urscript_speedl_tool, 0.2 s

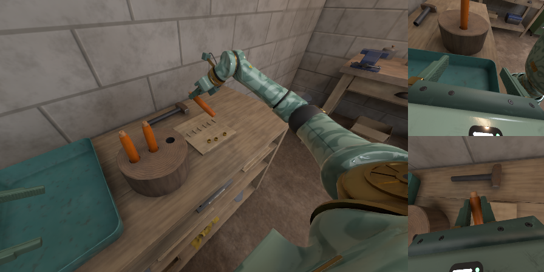R -43 301 579, -65 70 30, 52 12 85, 21. L -340 316 108, 73 42 53, 58 3 -82, 110. Base. Head -36 43. Camera 464, 0 68 73, 100 0 0

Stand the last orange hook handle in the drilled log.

speedl(in_tool([0.069, -0.104, -0.071, 0.34, 0.59, -0.21]), a=5) # right
rq_move(224) # right
speedl(in_tool([0.000, 0.000, 0.000, 0.00, 0.00, 0.00]), a=5) # left
rq_move(0) # left
set_base([0.000, 0.000, 0.00])
set_head([0.00, 0.00])
